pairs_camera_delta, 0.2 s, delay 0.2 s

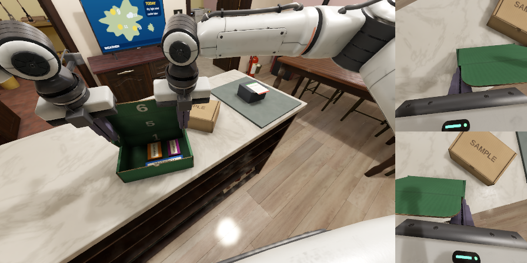R -47 -25 466, -7 50 86, 98 -12 15, 2. L -259 15 428, -5 50 86, 95 -24 20, 2. Base. Head -14 46. Camera 1344, 0 -70 -72

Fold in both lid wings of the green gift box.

R: position x=+6 y=+38 z=+6 rotation rx=+16.9 ry=-2.9 rz=+3.3 grip=-2 | L: position x=+6 y=+38 z=+6 rotation rx=+16.5 ry=-3.0 rz=+2.5 grip=-2 | base forward=+0 left=+0 turn_left=+0.0 | head pan=+0.2 tilt=+0.0
